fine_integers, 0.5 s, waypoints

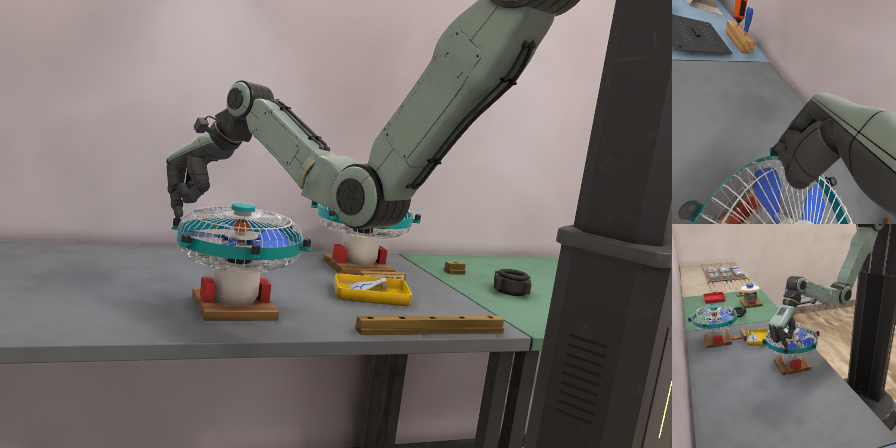R 746 4 179, -1 10 -99, 100 0 -1, 0, tips 27 53 96, 23 57 148, 7 52 90, -14 48 80. Base. Camera -369 885 466, 62 -76 -20, -75 -65 12
74577,367,17931,-21628,-21682,-1051,0,2702,5282,9642,2341,5681,14824,740,5248,8982,-1377,4822,7963,0,0,0

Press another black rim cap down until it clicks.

73988,281,14765,-21608,-21678,-1022,0,2701,5291,9627,2270,5767,14892,738,5247,8972,-1375,4823,7953,-2,0,-2
